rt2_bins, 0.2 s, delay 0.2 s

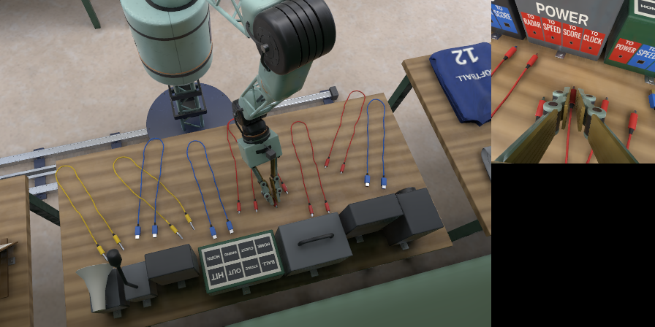R 215 -681 30, 12 -64 -76, -98 -18 0, 11. Base. Camera -7 -1044 1302, 12 37 -92, 97 -25 2

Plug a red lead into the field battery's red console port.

0 137 116 148 129 129 116 255 128 128 128
